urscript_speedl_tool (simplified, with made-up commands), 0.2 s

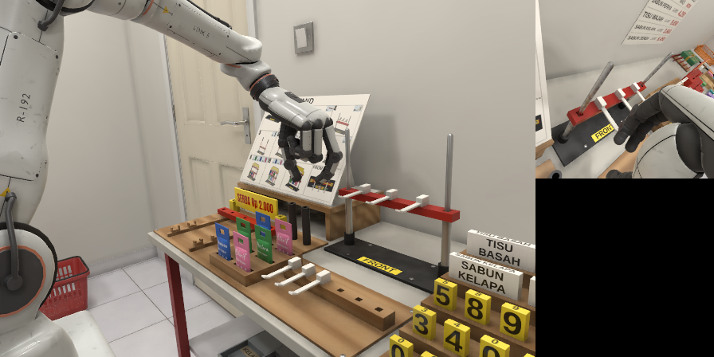R 77 183 816, 1 100 2, 88 0 -47, 37, tips 21 37 176, 34 95 178, 9 96 178, -14 57 94, -30 55 85. Base. Camera 376, -1 22 97, 100 7 0

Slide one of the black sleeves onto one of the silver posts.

speedl(in_tool([0.071, -0.062, 0.055, 0.01, 0.08, -0.34]), a=5)
rq_move(185)
set_thumb([0.000, 0.000, 0.000])
set_index([0.000, 0.000, 0.000])
set_middle([0.000, 0.000, 0.000])
set_ring([0.000, 0.000, 0.000])
set_little([0.000, 0.000, 0.000])
set_base([0.000, 0.000, 0.00])
